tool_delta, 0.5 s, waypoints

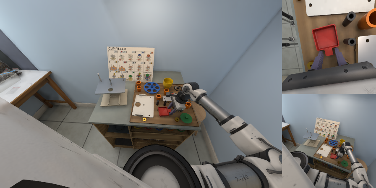R 208 571 361, -27 96 -1, -6 -1 100, 38. Base. Camera 1400, 0 74 67, 100 0 0

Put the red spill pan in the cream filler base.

R500500500500500500480 B500500500
